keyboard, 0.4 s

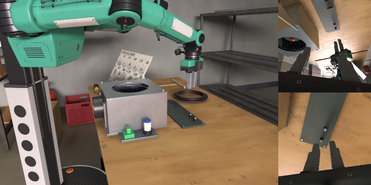R 227 273 940, -1 100 0, 72 1 70, 20. L 137 73 1218, 6 80 -59, 97 -20 -17, 56. Base. Camera 439, -1 30 95, 100 3 0

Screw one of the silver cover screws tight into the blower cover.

R> d4 f83 s1
